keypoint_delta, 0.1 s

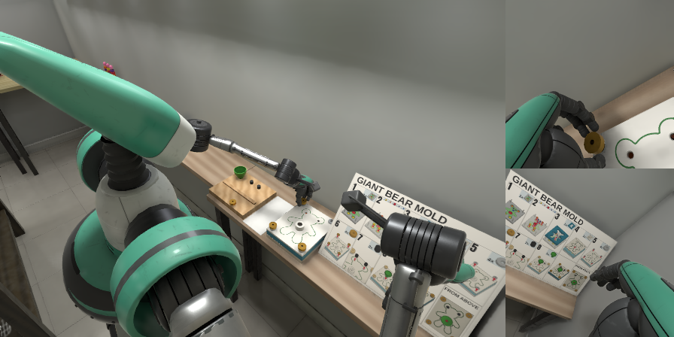R 248 441 259, 0 100 0, 83 0 55, 96, tips 15 -12 123, 21 106 124, 4 106 125, -13 107 122, -28 104 102. L 167 740 779, 1 100 -1, -65 0 -76, 29, tips 14 -25 124, 24 -69 125, 6 -69 125, -10 -41 62, -22 -40 56. Base. Camera 810, -2 60 80, 100 3 0

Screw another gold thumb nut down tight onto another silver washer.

R500500500 L501500500521500494476501506t501498500i500502500m500501500r500501503l500500502 B500500500
